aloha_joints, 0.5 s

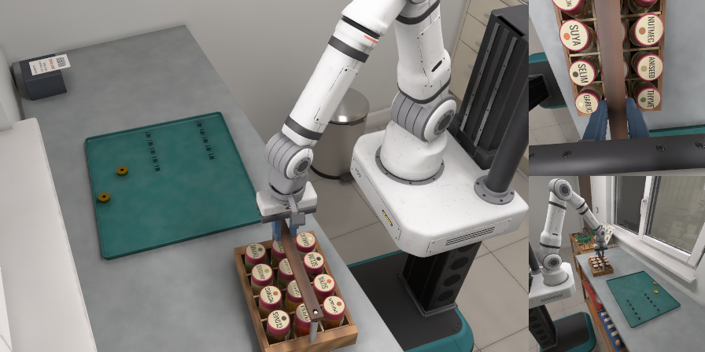R joints -20 17 127 0 36 -67, 435 137 159, 0 0 -100, 100 -5 0, 23. Torso joints 537. Base. Camera 714 812 1071, -23 -66 -71, -95 32 0
[-0.349, 0.291, 2.224, 0.002, 0.625, -1.177, 0.21, 0.537, 0.000, 0.000, 0.000]

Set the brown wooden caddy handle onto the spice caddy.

[-0.350, 0.306, 2.228, 0.003, 0.606, -1.176, 0.00, 0.538, 0.000, 0.000, 0.000]
